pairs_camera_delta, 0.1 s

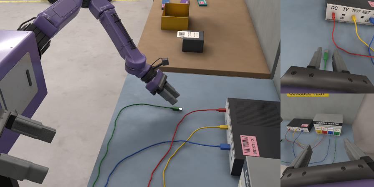R -165 100 532, 87 37 32, 12 47 -87, 94. L 135 18 1241, 74 65 18, -30 55 -78, 33. Base. Camera 1647, -1 -82 -57

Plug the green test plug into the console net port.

R: position x=+1 y=+0 z=+0 | L: position x=+1 y=+29 z=+19 rotation rx=-0.1 ry=-1.0 rz=-0.9 | base forward=+0 left=+0 turn_left=+0.0
